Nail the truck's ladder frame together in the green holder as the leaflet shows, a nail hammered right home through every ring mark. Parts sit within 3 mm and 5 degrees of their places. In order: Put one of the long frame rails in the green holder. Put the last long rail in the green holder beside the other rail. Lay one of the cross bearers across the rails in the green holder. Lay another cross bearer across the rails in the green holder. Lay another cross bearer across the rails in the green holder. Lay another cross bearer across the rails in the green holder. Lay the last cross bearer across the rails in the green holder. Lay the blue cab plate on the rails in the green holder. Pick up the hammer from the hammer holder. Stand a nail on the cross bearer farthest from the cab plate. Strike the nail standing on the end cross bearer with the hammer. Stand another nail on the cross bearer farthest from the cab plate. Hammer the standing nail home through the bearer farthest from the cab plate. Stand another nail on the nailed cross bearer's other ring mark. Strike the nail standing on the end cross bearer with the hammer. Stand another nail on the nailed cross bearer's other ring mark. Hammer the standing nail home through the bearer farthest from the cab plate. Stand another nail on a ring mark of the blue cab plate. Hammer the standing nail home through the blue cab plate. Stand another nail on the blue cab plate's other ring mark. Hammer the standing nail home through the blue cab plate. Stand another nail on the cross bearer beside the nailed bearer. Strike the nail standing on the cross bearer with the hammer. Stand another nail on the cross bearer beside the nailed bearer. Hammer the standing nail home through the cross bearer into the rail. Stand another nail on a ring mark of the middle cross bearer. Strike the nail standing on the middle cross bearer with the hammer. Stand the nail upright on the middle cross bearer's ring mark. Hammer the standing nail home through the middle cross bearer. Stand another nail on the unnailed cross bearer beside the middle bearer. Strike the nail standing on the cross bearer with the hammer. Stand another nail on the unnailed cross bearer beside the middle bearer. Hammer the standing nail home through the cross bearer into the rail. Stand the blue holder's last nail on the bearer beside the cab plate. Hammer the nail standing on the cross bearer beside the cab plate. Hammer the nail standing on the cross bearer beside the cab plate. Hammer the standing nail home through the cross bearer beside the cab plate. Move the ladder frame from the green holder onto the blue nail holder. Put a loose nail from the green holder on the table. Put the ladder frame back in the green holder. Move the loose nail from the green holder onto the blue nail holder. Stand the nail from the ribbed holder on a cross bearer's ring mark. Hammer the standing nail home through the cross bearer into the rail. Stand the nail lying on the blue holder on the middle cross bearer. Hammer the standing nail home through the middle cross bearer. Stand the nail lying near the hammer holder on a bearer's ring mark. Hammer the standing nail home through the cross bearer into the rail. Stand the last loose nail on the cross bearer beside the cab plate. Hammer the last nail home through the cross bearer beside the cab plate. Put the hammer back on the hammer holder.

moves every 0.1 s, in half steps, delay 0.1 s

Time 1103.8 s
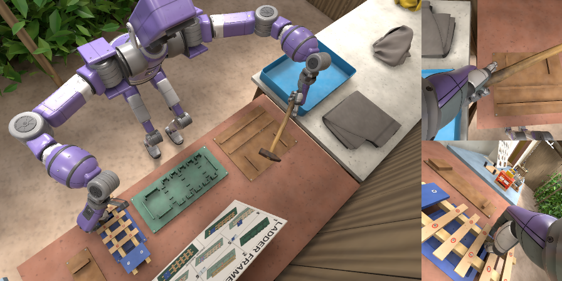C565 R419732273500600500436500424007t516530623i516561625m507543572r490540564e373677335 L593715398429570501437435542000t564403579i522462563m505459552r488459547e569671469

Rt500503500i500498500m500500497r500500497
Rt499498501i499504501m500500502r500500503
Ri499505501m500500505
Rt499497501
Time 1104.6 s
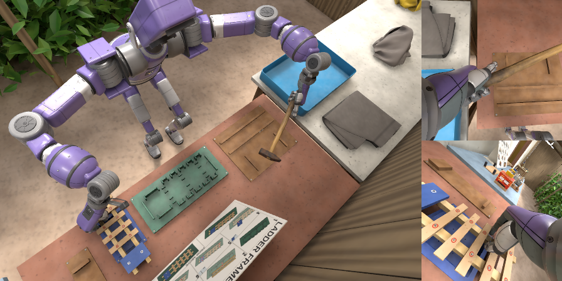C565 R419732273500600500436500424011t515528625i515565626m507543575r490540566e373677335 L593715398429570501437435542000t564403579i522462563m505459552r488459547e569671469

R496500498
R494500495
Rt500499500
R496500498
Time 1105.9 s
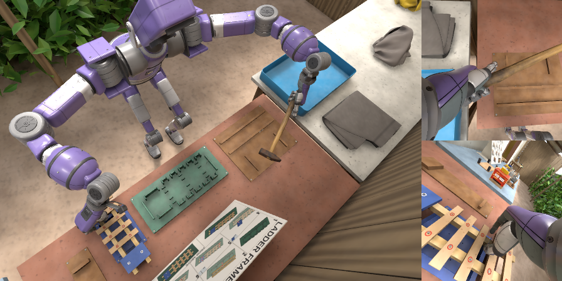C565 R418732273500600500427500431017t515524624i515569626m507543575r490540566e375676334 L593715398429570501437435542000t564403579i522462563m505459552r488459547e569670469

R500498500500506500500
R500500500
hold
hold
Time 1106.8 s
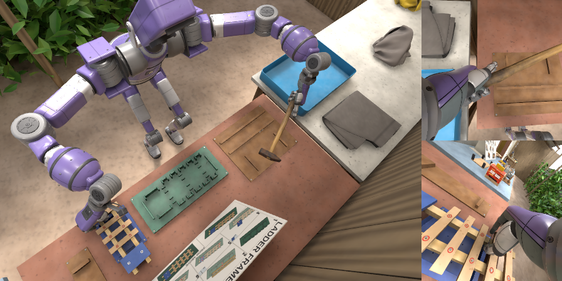C565 R418731273500600500424500435015t515526624i515567625m507543574r490540566e376676334 L593715398429570501437435542000t564403579i522462563m505459552r488459547e569670469

Rt500501500i500499500m499500500r500500501
Rt500504499i500497499m499500500r500500499
Rt500504499i500496499m500500498r500500498
Ri500495499r500500497
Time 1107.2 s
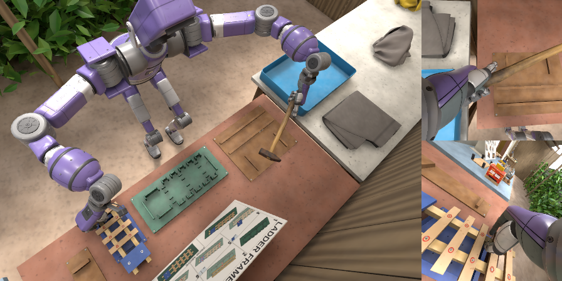C565 R418731273500600500424500435008t515530624i516563624m506543573r490540565e376676334 L593715398429570501437435542000t564403579i522462563m505459552r488459547e569670469

Rm500500497r500500497
Rt500502500m500500497r500500497
Rt499497501i499504501m500500502r500500503
Rm500501503
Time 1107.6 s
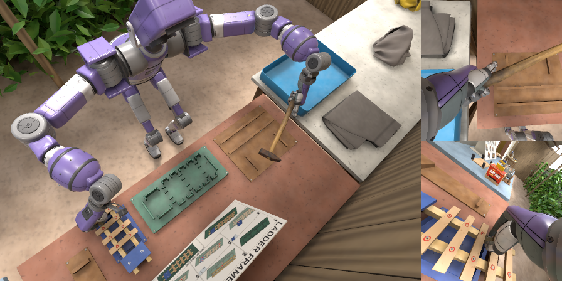C565 R418731273500600500424500435006t515531624i516561624m506543570r490540562e376676334 L593715398429570501437435542000t564403579i522462563m505459552r488459547e569670469

Rt500497501r500500504
Rm500500502
Rm500500502
hold
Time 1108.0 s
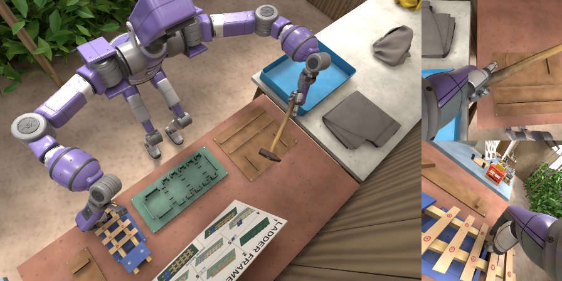C565 R418731273500600500424500435011t515528625i515565625m506543573r490540566e376676334 L593715398429570501437435542000t564403579i522462563m505459552r488459547e569670469

hold
hold
R498496500
R498482500
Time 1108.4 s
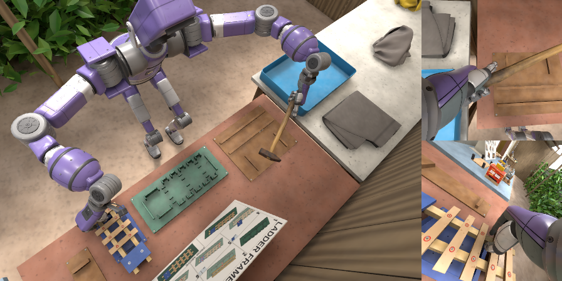C565 R418731273500600500424500435011t515528625i515565625m506544574r490540566e376676334 L593715398429570501437435542000t564403579i522462563m505459552r488459547e569670469

R498468500500498500500
R497468494500488500500
R494476485500476500500
R490484481500468500500
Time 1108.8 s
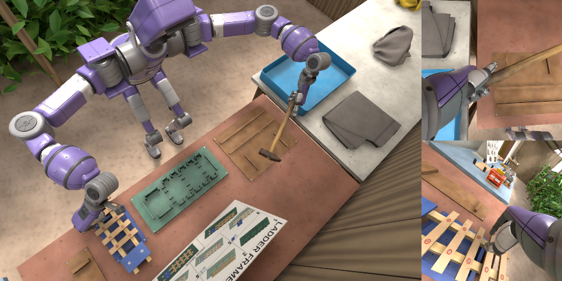C565 R417725271500600500430500429011t515528625i515565625m506544574r490540566e374675335 L593715398429570501437435542000t564403579i522462563m505459552r488459547e569670469

R490490479500464500500
R488492479500462500500
R488492479498464500500
R488492479498464498500
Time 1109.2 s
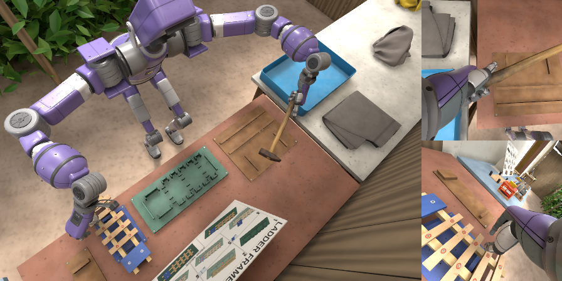C565 R415723267500600500452500412011t515528625i515565625m506544574r490540566e369677338 L593715398429570501437435542000t564403579i522462563m505459552r488459547e569670469

R488492477500464498500
R488492477500462500500
R490494479498462500500
R490494479498464500500
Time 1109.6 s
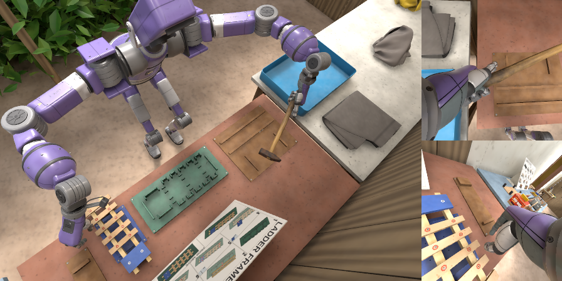C565 R413722262500600500478500402011t515528625i515565625m506544574r490540566e366678341 L593715398429570501437435542000t564403579i522462563m505459552r488459547e569670469

R488494479500464500500
R488494479500464498500
R490492479500464498500
R490492479498464500500
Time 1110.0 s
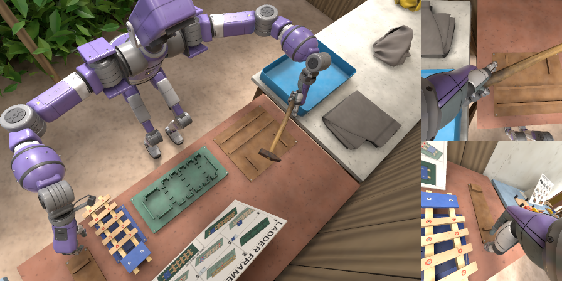C565 R411720257500600501505501400011t515528625i515565625m506544574r490540566e365678342 L593715398429570501437435542000t564403579i522462563m505459552r488459547e569670469

R490492481498468500500
R492494485500474500500
R495496489500482500500
R497498494498490500500
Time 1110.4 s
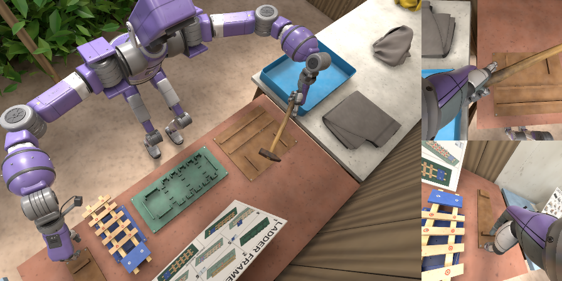C565 R409719253500600500525500403011t515528625i515565625m506544574r490540566e365678341 L593715398429570501437435542000t564403579i522462563m505459552r488459547e569670469

hold
R500500500500500500500
hold
hold
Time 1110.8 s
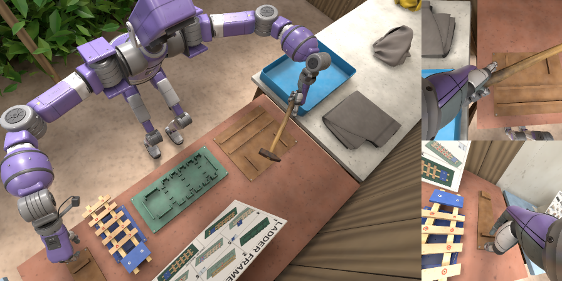C565 R409719253500600500526500403011t515528625i515565625m506544574r490540566e365678341 L593715398429570501437435542000t564403579i522462563m505459552r488459547e569670469

Rt500496501i500505502
Rt499484502i499514502
Rt500474501i499526501
Rt500466498i499529499
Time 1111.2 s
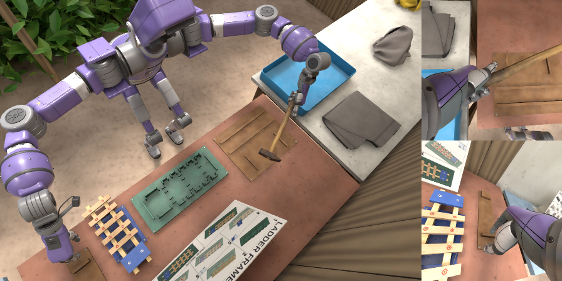C565 R409719253500600500526500403032t514514627i514579627m506544574r490540566e365678341 L593715398429570501437435542000t564403579i522462563m505459552r488459547e569670469

Rt501474497i501522498
Ri501515497
Rt500494498i501508498
hold
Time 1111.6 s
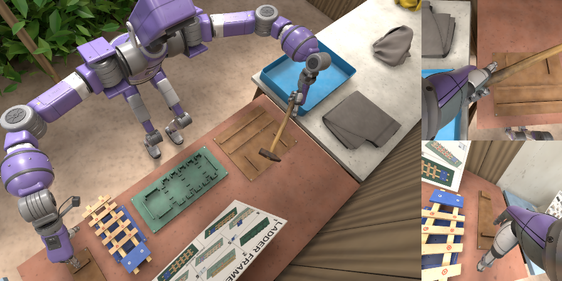C565 R409719253500600500526500403070t515489623i515604624m506544574r490540566e365678341 L593715398429570501437435542000t564403579i522462563m505459552r488459547e569670469

hold
hold
hold
R522500519500496500500t500510501i500496501
R548500537500490500500t500516502i500491502
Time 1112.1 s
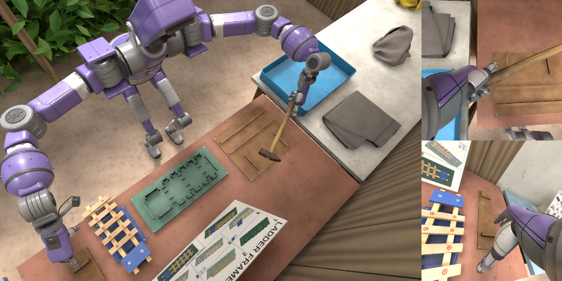C565 R409719253500600500526500403071t515488623i515605624m506544574r490540566e365678341 L593715398429570501437435542000t564403579i522462563m505459552r488459547e569670469

R571500554500486500500t500516498i500487501
R584500561502484500500t500513492i500486496
R588500564502484500500t501512484i500489492
R589500566500482500500t501510486i501489485
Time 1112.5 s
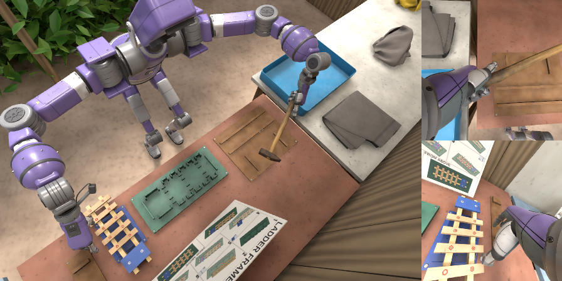C565 R425719265500600500536500407043t515508619i515588623m506544574r490540566e365678342 L593715398429570501437435542000t564403579i522462563m505459552r488459547e569670469

R589500566500482500500t501511490i501489486
R591500568502482500500t501512496i501490491
R587498566502484498500t501511498i501490496e524486483 Le498502504
R587500566502484498500t501510499i501490499
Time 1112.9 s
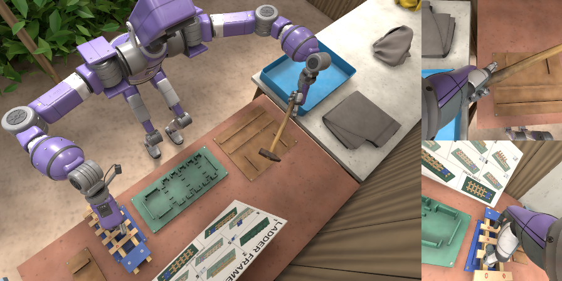C565 R444719280500600500548500412022t517522607i516575608m506544574r490540566e368677339 L593715398429570501437435542000t564403579i522462563m505459552r488459547e569670469

R590498564500482500500i501488500
R590500564500482500500i500495500
R587500566502484500500t500503500i501495500
R589500568502484500500t499495500i500498499e555484472
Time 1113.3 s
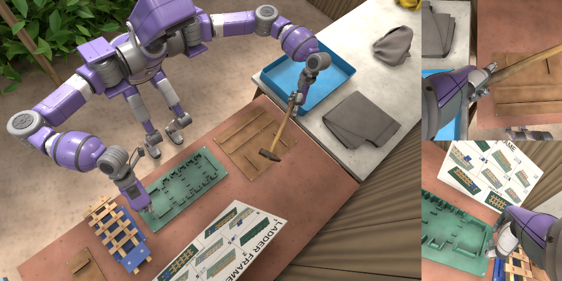C565 R464719294500600500559500419008t518531606i518564608m506544574r490540566e378675333 L593715398429570501437435542000t564403579i522462563m505459552r488459547e569670469

R589500566500482500500t500497500i501496499m500500497r500500497e563480473
R591498566500482498500t500501500i500499500m500499500r500500501e567482473
R587500566502484498500m500500501r500500501e569488475
R589500566500482498500t500504500e579486478
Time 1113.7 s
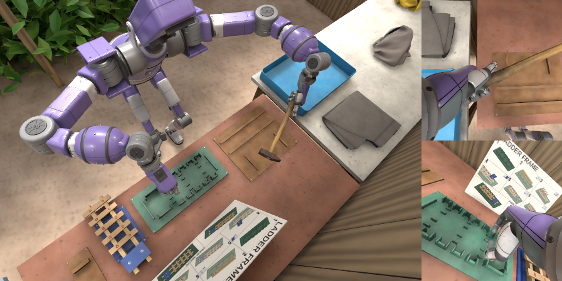C565 R483719309500600501568501427007t517530606i518561607m506543573r490540565e392671327 L593715398429570501437435542000t564403579i522462563m505459552r488459547e569670469

R589506566500484500500t500501499i500498499m500501500r500500499e585486481
R587512566500486500500t500501500i500500501r500499500
R580524561t500501500i500499500r500500499
R570534558500496498500t500502499i500498499m500500497r500501498
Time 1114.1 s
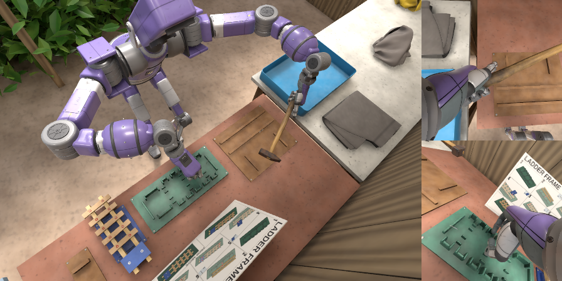C565 R502721323499600500576501435005t517532606i518561608m506544574r490540566e411670324 L593715398429570501437435542000t564403579i522462563m505459552r488459547e569670469

R554534544t500501500i500501500m500499501r500501500
R539528532i500501500r500500501e548504501
R518516516t500499501m500500502e522502500
Re506500501
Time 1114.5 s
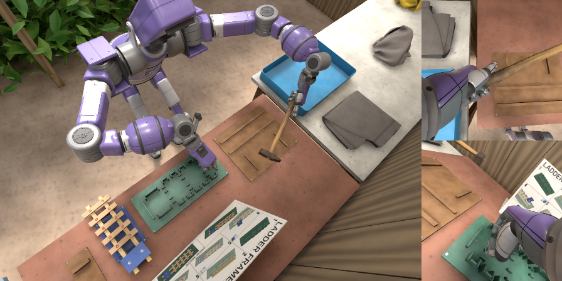C565 R512727332500600501577501436004t517533606i518561607m507543574r490540565e422671324 L593715398429570501437435542000t564403579i522462563m505459552r488459547e569670469

hold
R500496500
R500502500502500500500
R500504500506500497500
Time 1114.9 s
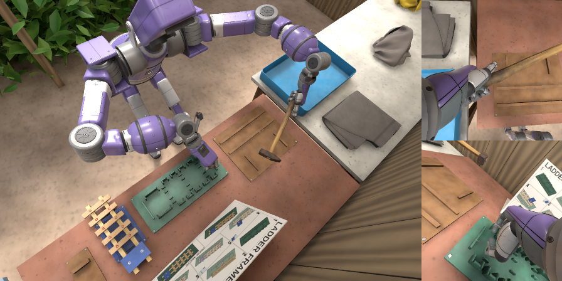C565 R512727332500600501576501436004t517533606i518561607m507544574r490540566e421671324 L593715398429570501437435542000t564403579i522462563m505459552r488459547e569670469

R500508502513500493500
R500514504519500490500
R500518504524500486500
R500520504526500487500
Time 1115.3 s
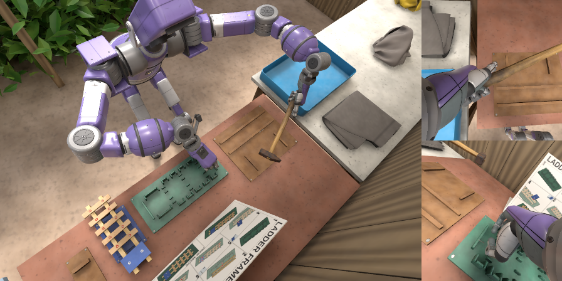C565 R513730333505599512577504436004t517533606i518561607m507544574r490540566e417676323 L593715398429570501437435542000t564403579i522462563m505459552r488459547e569670469

R500518504524500486500
R502512504517502490500
R500508502511502493500
R500504502506500497500
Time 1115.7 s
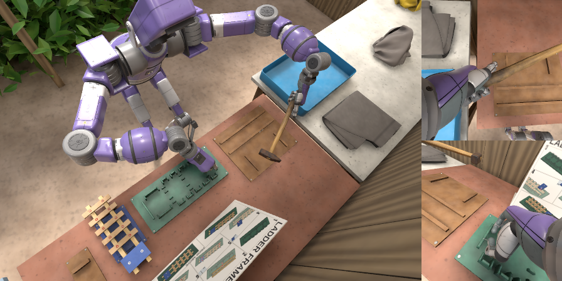C565 R513733335513595527577507436004t517533606i518561607m507544574r490540566e413680323 L593715398429570501437435542000t564403579i522462563m505459552r488459547e569670469

R500502500
R500500500
hold
R500500500
R500504500
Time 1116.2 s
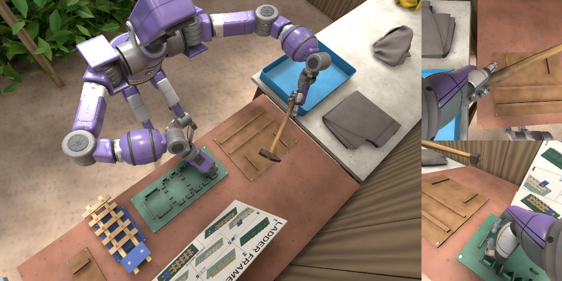C565 R513733335514595528577508436004t517533606i518561607m507544574r490540566e413681323 L593715398429570501437435542000t564403579i522462563m505459552r488459547e569670469

R500510502
R500512502
R500512502
R500512500
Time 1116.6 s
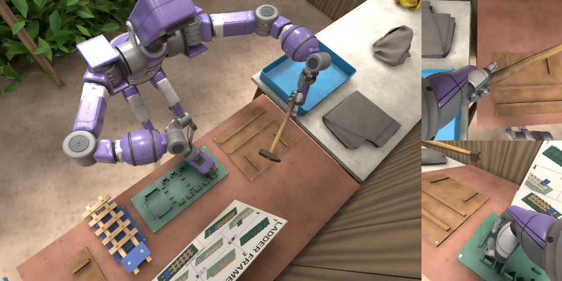C565 R513736335514595528577508436004t517533606i518561607m507544574r490540566e413682323 L593715398429570501437435542000t564403579i522462563m505459552r488459547e569670469

R500512500
R500512500
R500498500
R500494502
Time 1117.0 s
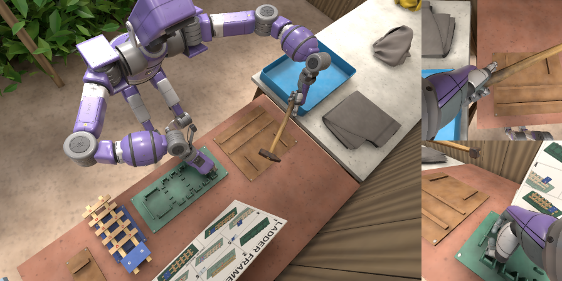C565 R513737335514595529577508437004t517533606i518561607m507544574r490540566e413683323 L593715398429570501437435542000t564403579i522462563m505459552r488459547e569670469

hold
hold
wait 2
R500492504500500502500
R501484506502496504500t501500500
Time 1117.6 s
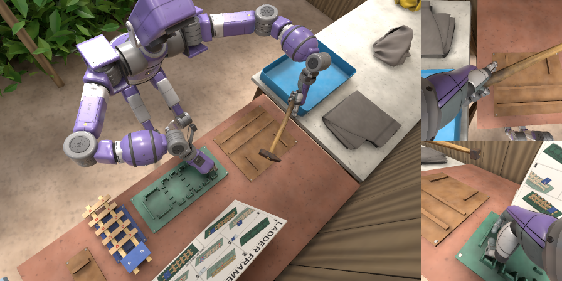C565 R513736335514595528577508436004t517533606i518561607m507544574r490540566e413682323 L593715398429570501437435542000t564403579i522462563m505459552r488459547e569670469

R505488509503490508500
R507496511504488515500
R507500511505490513500
R505500509503492508500
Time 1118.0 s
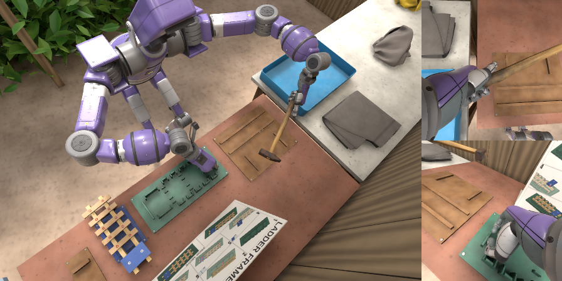C565 R514734337505595531580515442005t518533606i518561607m507544574r490540566e418680323 L593715398429570501437435542000t564403579i522462563m505459552r488459547e569670469

R502498504502494504500
hold
hold
hold
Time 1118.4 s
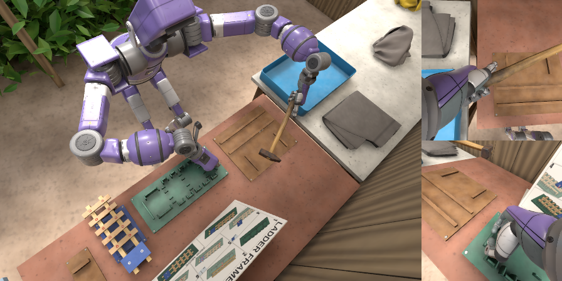C565 R514734338501595533582518445005t518533606i518561607m507544574r490540566e419680323 L593715398429570501437435542000t564403579i522462563m505459552r488459547e569670469

R500504500
R500508500502500502500
R500510498
R500510500
R500508500
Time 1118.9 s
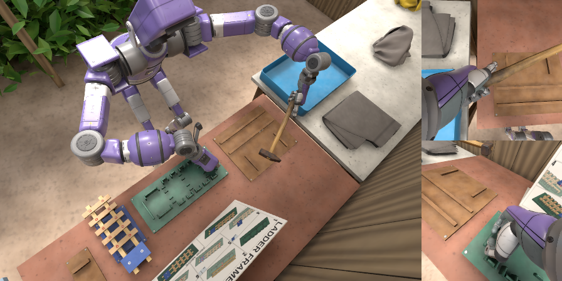C565 R514736338500594533581519445005t518533606i518561607m507544574r490540566e419681323 L593715398429570501437435542000t564403579i522462563m505459552r488459547e569670469

R500500500
Ri500500501
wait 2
Rt499500500
hold
Ri499500500
R498496502498504500500
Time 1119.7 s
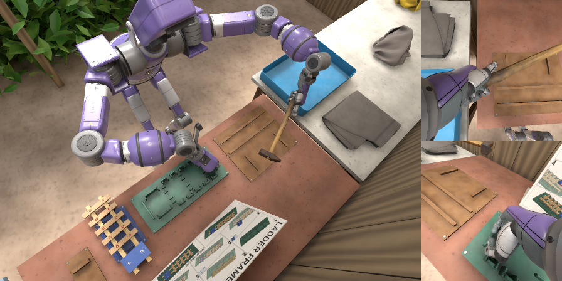C565 R514736338500594533581519445004t517533606i518561608m507544574r490540566e419681323 L593715398429570501437435542000t564403579i522462563m505459552r488459547e569670469

R498492502496508496500
R498492500493514493500
R496496500491522491500
R498500502489524489500
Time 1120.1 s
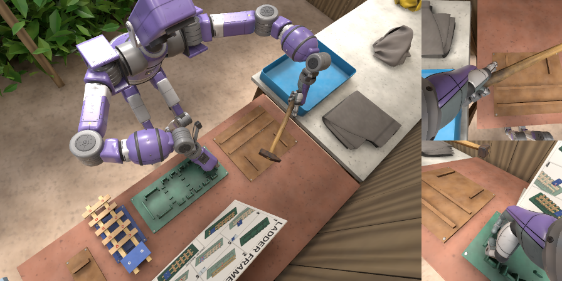C565 R514735338506595529577514438004t517533606i518561608m507544574r490540566e417680323 L593715398429570501437435542000t564403579i522462563m505459552r488459547e569670469

R498502502489522489500
R498500502491518491500
R498500502495514493500
R500500500496508496500
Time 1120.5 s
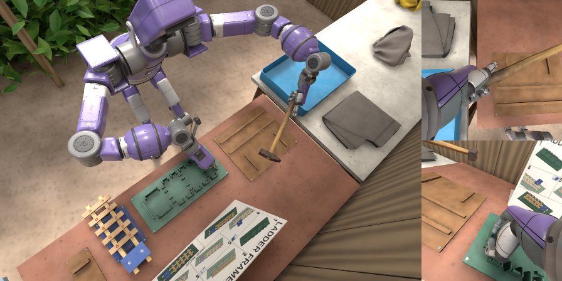C565 R514735338517596521567504426004t517533606i518561608m507544574r490540566e416682323 L593715398429570501437435542000t564403579i522462563m505459552r488459547e569670469

hold
R500500500
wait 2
R500504500
R500508500
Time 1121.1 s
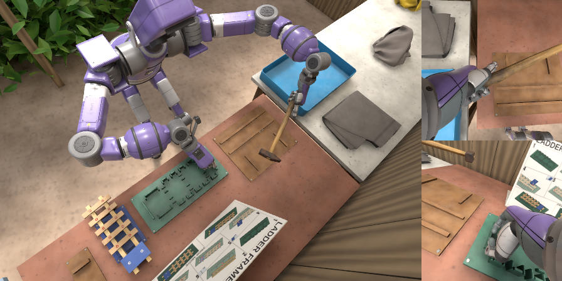C565 R514735338519596519566502425004t517533606i518561608m507544574r490540566e416682323 L593715398429570501437435542000t564403579i522462563m505459552r488459547e569670469

R500510500
R498510500
R498510500
R500498500
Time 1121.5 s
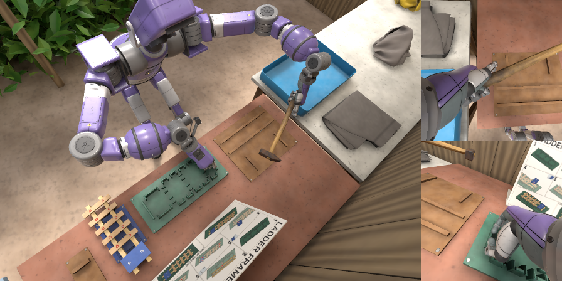C565 R514736338519596519566502424004t518533606i518561608m507544574r490540566e417683323 L593715398429570501437435542000t564403579i522462563m505459552r488459547e569670469

hold
hold
hold
hold
hold
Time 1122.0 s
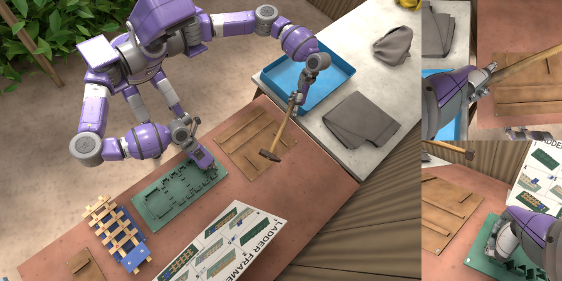C565 R514736338519596519565502424004t518533606i518561608m507544574r490540566e417683323 L593715398429570501437435542000t564403579i522462563m505459552r488459547e569670469

R498496500500506502500
R498494500502514502500
R500496500502518504500
R502498500502520504500
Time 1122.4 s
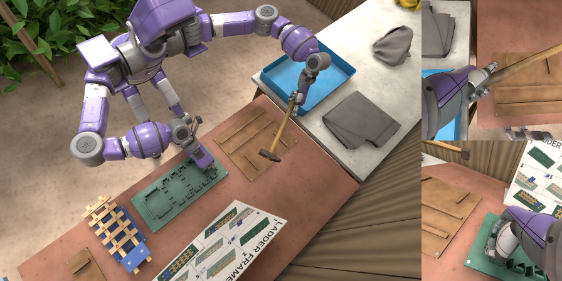C565 R514735337519596518559504419004t517533606i518561608m507544574r490540566e419683323 L593715398429570501437435542000t564403579i522462563m505459552r488459547e569670469

R502498498500518504500
R500500500500512504500
R500500500500506502500
hold
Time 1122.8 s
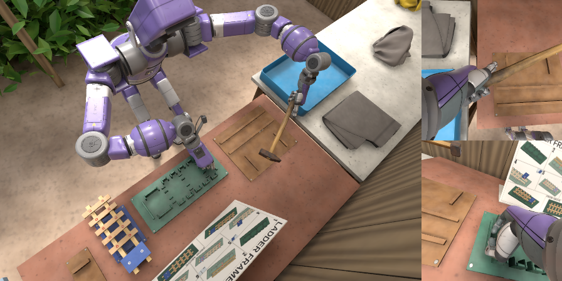C565 R514735337518597517550505414004t517533606i518561608m507544574r490540566e422682323 L593715398429570501437435542000t564403579i522462563m505459552r488459547e569670469

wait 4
R500502500
R500506500
R500508500
R500508502
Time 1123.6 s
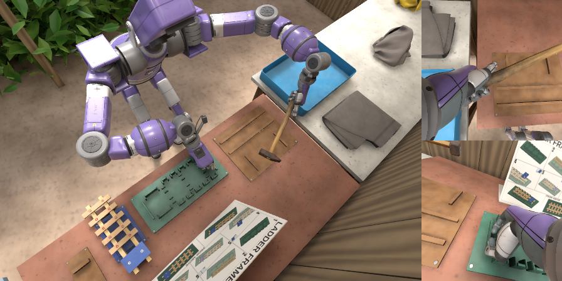C565 R514736337518597517551505414004t517533606i518561608m507544574r490540566e422683323 L593715398429570501437435542000t564403579i522462563m505459552r488459547e569670469

R500506502
R500506500
hold
R500500500i500501500
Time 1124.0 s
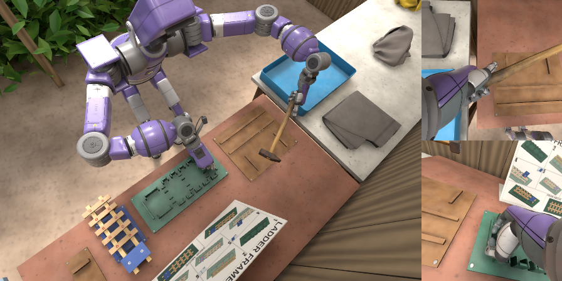C565 R515737337519597517551505414004t517533606i518561607m507544574r490540566e422683323 L593715398429570501437435542000t564403579i522462563m505459552r488459547e569670469

Ri500501501
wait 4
Rt500504500i500496500
Rt500505500i500495500
R500500502
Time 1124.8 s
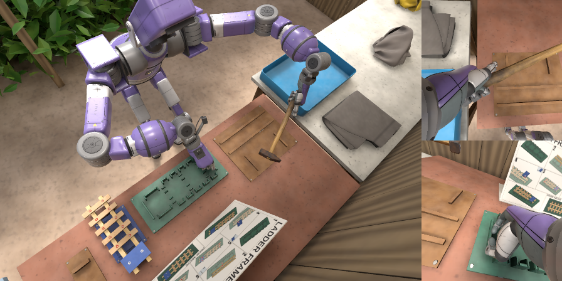C565 R515737337518597517551505414000t517536606i518558608m507544574r490540566e422683323 L593715398429570501437435542000t564403579i522462563m505459552r488459547e569670469

Ri500495500
Ri500495500
Rt500501500
Rt500502500i500497500
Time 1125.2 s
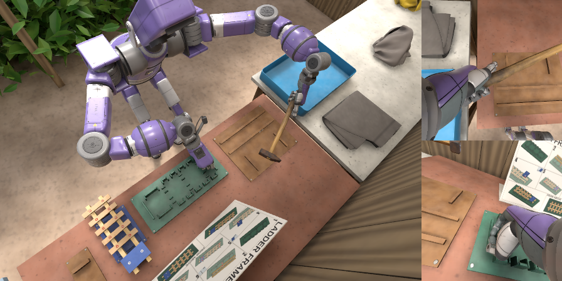C565 R515737337518597517551505414000t517538606i519553608m507544574r490540566e422683323 L593715398429570501437435542000t564403579i522462563m505459552r488459547e569670469

Rt500504500i500498500
Rt500504500
Rt500500499
Rt501502498i501497498m500500498r500500499
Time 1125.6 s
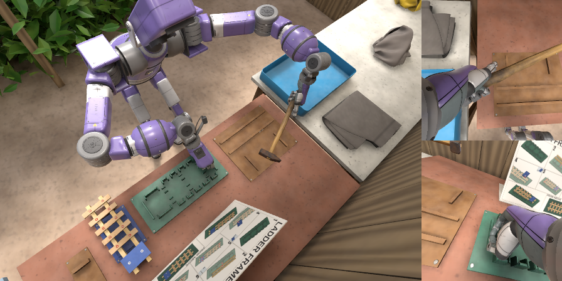C565 R515737337518597517551505414000t517540607i519552608m507544574r490540566e422683323 L593715398429570501437435542000t564403579i522462563m505459552r488459547e569670469

Rt501503497i501496497m500500497r500500497
Rt501504498i501496498m500500497
Rm500500497r500500497
Rm500500497r500500497
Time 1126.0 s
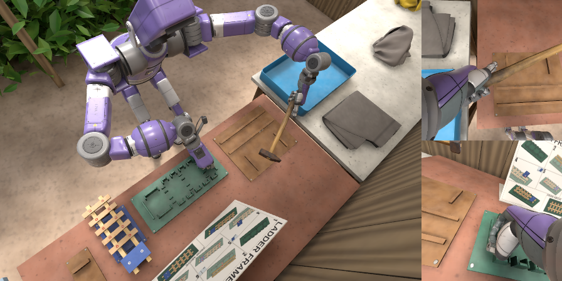C565 R515737337518597517551505414000t517539606i520551608m507544571r490540563e422683323 L593715398429570501437435542000t564403579i522462563m505459552r488459547e569670469

Rm500500497
Rm500500497r500500497
Rm500500497r500501497
Rm500500497
